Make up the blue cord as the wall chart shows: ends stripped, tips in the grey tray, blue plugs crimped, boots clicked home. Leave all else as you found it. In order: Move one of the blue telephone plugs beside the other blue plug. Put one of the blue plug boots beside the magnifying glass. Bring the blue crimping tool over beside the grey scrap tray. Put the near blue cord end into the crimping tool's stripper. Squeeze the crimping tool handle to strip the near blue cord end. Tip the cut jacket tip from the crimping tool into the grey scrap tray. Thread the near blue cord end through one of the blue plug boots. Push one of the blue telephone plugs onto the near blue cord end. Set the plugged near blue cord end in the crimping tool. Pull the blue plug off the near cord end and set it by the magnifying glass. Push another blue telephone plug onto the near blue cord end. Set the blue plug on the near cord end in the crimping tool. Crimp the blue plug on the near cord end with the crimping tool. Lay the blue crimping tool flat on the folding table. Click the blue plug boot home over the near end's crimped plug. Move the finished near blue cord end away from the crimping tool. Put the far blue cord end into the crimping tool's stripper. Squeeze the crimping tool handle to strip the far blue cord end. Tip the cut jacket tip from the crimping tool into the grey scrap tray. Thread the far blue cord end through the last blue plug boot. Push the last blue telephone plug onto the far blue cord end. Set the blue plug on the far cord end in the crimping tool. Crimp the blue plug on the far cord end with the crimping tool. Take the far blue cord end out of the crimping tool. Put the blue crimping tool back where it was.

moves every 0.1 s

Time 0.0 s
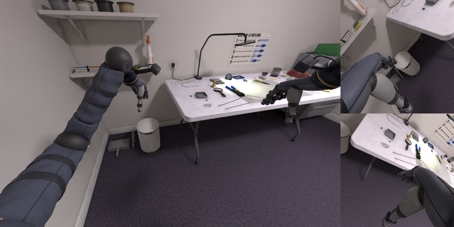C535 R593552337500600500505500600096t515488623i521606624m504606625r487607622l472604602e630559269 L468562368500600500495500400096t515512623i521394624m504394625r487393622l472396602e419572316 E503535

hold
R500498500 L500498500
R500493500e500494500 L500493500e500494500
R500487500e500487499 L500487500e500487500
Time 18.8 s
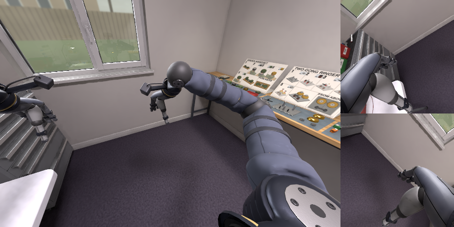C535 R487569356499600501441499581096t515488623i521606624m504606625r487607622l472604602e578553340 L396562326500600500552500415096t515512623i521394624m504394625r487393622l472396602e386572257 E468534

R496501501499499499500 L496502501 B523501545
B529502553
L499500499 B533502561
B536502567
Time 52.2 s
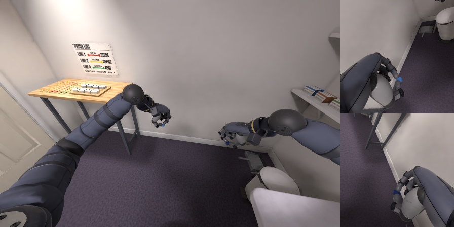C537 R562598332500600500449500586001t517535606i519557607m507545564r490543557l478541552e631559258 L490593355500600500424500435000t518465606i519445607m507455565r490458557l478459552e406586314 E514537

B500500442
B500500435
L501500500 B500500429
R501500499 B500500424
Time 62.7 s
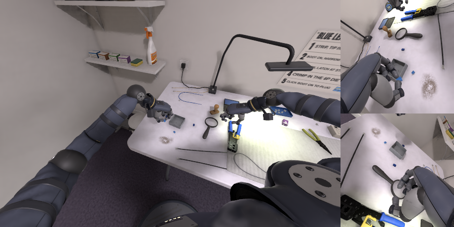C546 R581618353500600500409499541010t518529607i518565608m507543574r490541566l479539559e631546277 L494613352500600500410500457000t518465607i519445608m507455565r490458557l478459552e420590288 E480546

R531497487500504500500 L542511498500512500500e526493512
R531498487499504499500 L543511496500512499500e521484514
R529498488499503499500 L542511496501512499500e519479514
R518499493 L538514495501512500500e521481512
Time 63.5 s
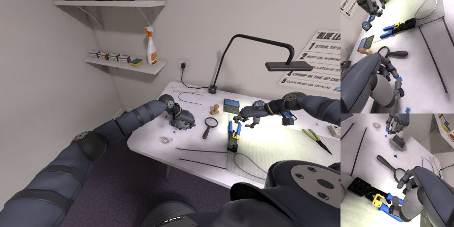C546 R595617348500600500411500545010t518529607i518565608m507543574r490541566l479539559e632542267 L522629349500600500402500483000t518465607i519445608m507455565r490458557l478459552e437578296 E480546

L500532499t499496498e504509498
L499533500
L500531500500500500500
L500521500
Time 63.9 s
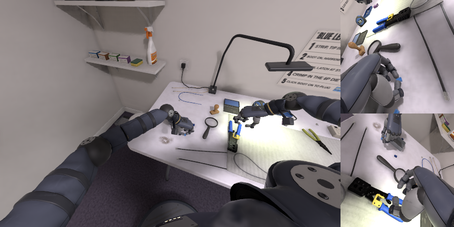C546 R595617348500600500411500545010t518529607i518565608m507543574r490541566l479539559e632542267 L522642349500600500402500483000t517465607i519444608m507455565r490458557l478459552e440584295 E480546

L500511500
L499507500
L500506499
L500504499
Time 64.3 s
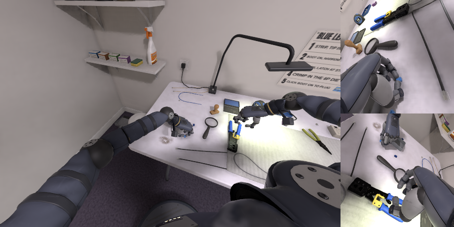C546 R595617348500600500411500545010t518529607i518565608m507543574r490541566l479539559e632542267 L522645349500600500402500482000t517465606i519444608m507455565r490458557l478459552e441586294 E480546

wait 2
Lt501497498i501503498
Lt500499500i500501500
Lt500501500i500499500
Lt500502500i500498500
Lt500504501i500496500
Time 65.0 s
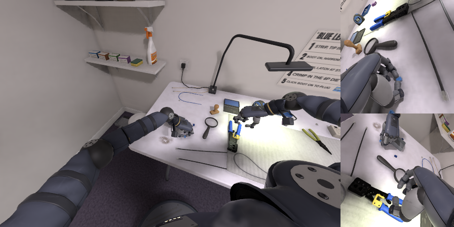C546 R595617348500600500411500545010t518529607i518565608m507543574r490541566l479539559e632542267 L522646349500600500402500482002t517466606i519443608m507455565r490458557l478459552e441586294 E480546

Lt500505500i499495500
Lt500504500i499493500m500501504r500501504l500501503
Lm500501507l500501504
Lm500501507l500501502
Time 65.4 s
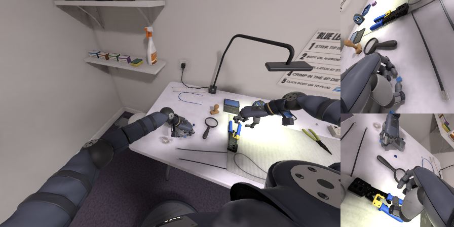C546 R595617348500600500411500545010t518529607i518565608m507543574r490541566l479539559e632542267 L522646349500600500402500482010t517471606i518436608m507457570r490459561l478460555e441586294 E480546

Lm500500505r500500502l500500502
Lr500500502
Lr500500502
Lm500500501r500500502l501500502
Lr500500502
hold
Lr500501501l500500501
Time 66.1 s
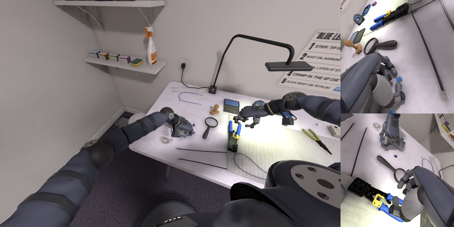C546 R595617348500600500411500545010t518529607i518565608m507543574r490541566l479539559e632542267 L522646349500600500402500482010t517471606i518435608m507457574r490459565l478460558e441586294 E480546

Lr500501501
L500498500l500501501
L500492500r500500501
L500484500
L499473500l501500500
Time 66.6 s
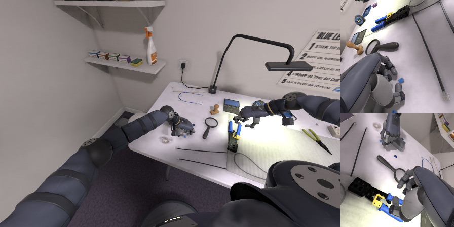C546 R595617348500600500411500545010t518529607i518565608m507543574r490541566l479539559e632542267 L522642349500600500402500482010t517471606i518435608m507457574r490460566l478461560e440584294 E480546

L499467500
L500478500
L500493500
L500499500
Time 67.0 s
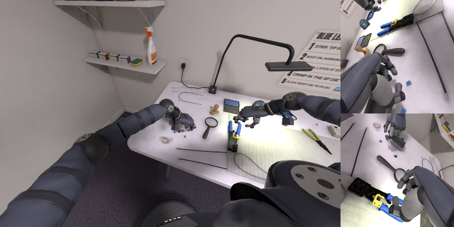C546 R595617348500600500411500545010t518529607i518565608m507543574r490541566l479539559e632542267 L522633349500600500402500482010t517471606i518435608m507457574r490460566l479461559e438581296 E480546

hold
hold
Rt500497504i499504506m499500505r500499501
Rt500487514i499517516m499503521r500498512l501498505
Rt500476517i501530516m498524542r499509538l501500526
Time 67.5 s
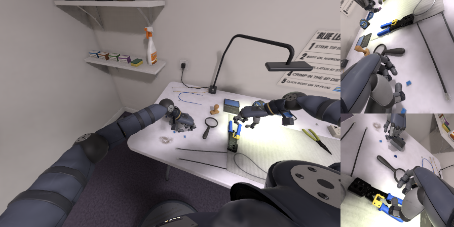C546 R595617348500600500411500545018t518524613i516572617m506543582r490539570l479538561e632542267 L522633349500600500402500482010t517471606i518435608m507457574r490460566l479461559e438580296 E480546

Rt500467511i503533507m498555543r497545552l497524545
Rt499473503i505520501m499552526r498561539l491558537
Rt497485499i503508499m500536507r499548514l493558515
Rt497494499i502502500m500516500r500525500l496539496
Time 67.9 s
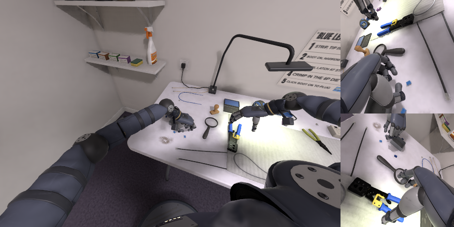C546 R595617348500600500411500545096t517490624i521605624m504599626r487595623l472589608e632542267 L522633349500600500402500482010t517471606i518435608m507457574r490460566l479461559e438581296 E480546

Rr500512498l500515494
R500501499t499503501i500493501m500496500r500498499l501495502 L500498500
R500509499t500509501i500486501m500489500r500490499l501494503 L500485500e496487504
R500517498i500494500m500489499r500489500l500495503 L499472500e492474508
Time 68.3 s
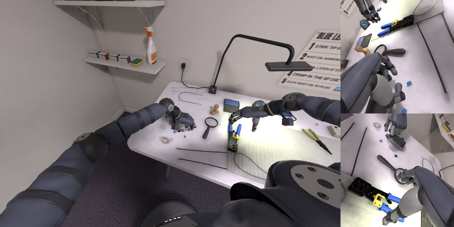C546 R595619347500600500411500545091t515492624i521597626m504600626r488598622l472596606e632542267 L522630349500600500402500482010t517471606i518435608m507457574r490460566l479461559e438578297 E480546

R500520498500501500500t500505500i500496500m500496500r500495500l500497501 L496469499e490474507
R499521498t500505500i500498500m500496500r500498500l500498501 L492471497500499500500
R499520499500501500500t500503500i500498500m500499500r500499500 L483475494499493497500
R500519499t500507501i500497500m500497500 L474479492498486494500
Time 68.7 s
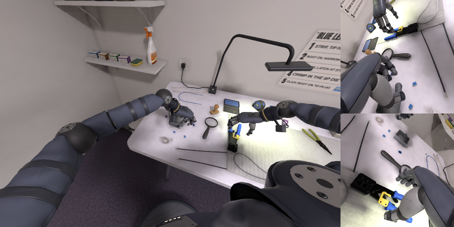C546 R594628347500600500411500546078t515500624i521593625m504593625r488593622l472595607e632544270 L518618348501600500402501478010t517471606i518435608m507457574r490460566l479461559e430570298 E480546

R499515499t500502500i500499500m500499500 L467483490498483492500
R499511499t500506500i500497500m500498500l500499500 L464485488499483492500
R500510499t500499500i500501500m500499500 L464486487499483492500
R500510499t500498500i500501500 L464486487498484493500
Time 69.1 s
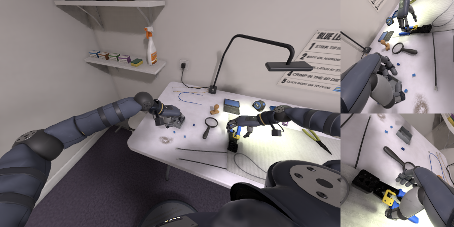C546 R595634346500600500411500546071t515504625i521590625m504591625r488593622l472593608e632545272 L504611343513599501412512454010t517471606i518435608m507457574r490460566l479461559e408570290 E480546

R500510500l500499501 L464486488498484493500
R500510500m500501500 L464487488498483493500
R500509500 L463487487498483492500
R500509500l500501500 L463486487498483492500
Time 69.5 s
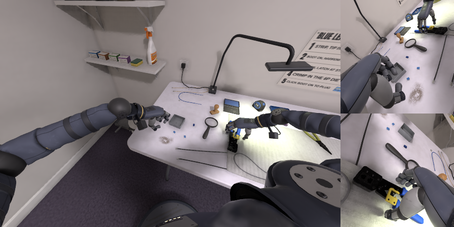C546 R595638346500600500411500546074t515502625i521592625m504592625r488593622l472592608e632546274 L488605338524597503429520433010t517471606i518435608m507457574r490460566l479461559e391571278 E480546

L464486487498483493500
L465487488498484493500
R500500499 L464487488498484493500
L464487487499483493500
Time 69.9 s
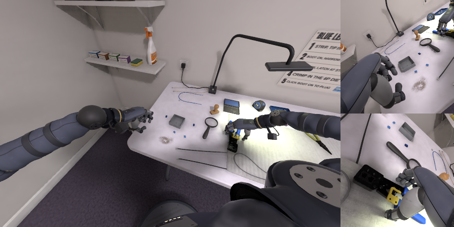C546 R595640346500600500411500546075t515502625i521592625m504592625r488593622l472592608e631547275 L473599332533594508450525417010t517471606i518435608m507457574r490460566l479461559e378571263 E480546

L464487486499483493500
L465489487498485492500
L472493490497490488500
L479498493497496484500
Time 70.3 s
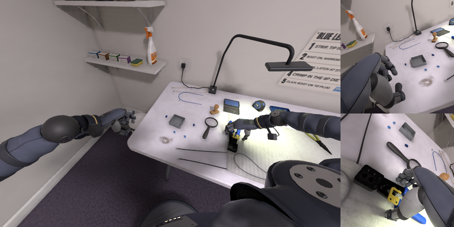C546 R595640346500600500411500546075t515502625i521592625m504592625r488593622l472592608e632546275 L459594327544589514473528408010t517471606i518435608m507457574r490460566l479461559e370572246 E480546

L482501494498499482500
L483502494498499482500
L483502493497499482500
L483502493497499481500
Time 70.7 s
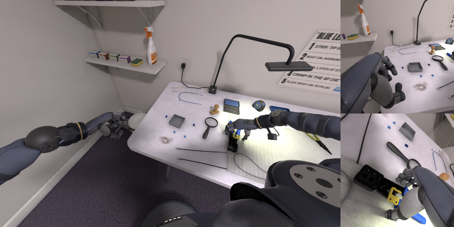C546 R595640346500600500411500546075t515502625i521592625m504592625r488593622l472592608e632546275 L452594324566574512483530406010t517471606i518435608m507457574r490460566l479461559e367572233 E480546

L482502494498498481500
L483503494498498482500
L483503493498498482500
L484503493498499481500
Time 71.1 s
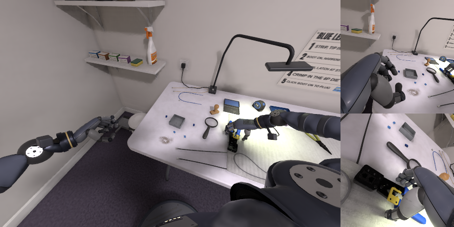C546 R595640346500600500411500546075t515502625i521592625m504592625r488593622l472592608e632546275 L445594321583554512494531405010t517471606i518435608m507457574r490460566l479461559e367577222 E480546

L484502493498499481500
L484502493497499481500
L484503493497499481500
L485503493498499481500e518533483
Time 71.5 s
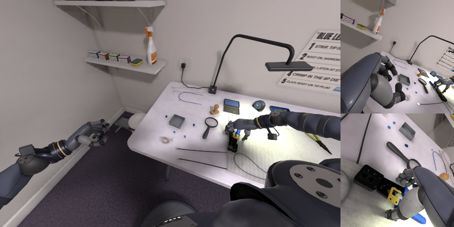C546 R595640346500600500411500546075t515502625i521592625m504592625r488593622l472592608e632546275 L438594318595529513505527404010t517471606i518435608m507457574r490460566l479461559e371588213 E480546

L485503493498499481500e523537483
L485503493498499481500e525536485
L485503493498499482500e527534487
L485503493498499482500e529533489
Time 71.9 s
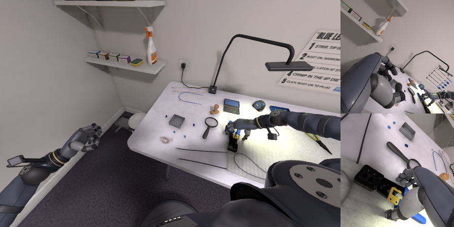C546 R595639346500600500411500546075t515502625i521592625m504592625r488593622l472592608e632546275 L431594315599502514513522403010t517471606i518435608m507457574r490460566l479461559e382603207 E480546

L486503493498499481500e531530490
L486503494497499481500e532529492
L486503493497499481500e533527494
L486503493498499482500e534525495
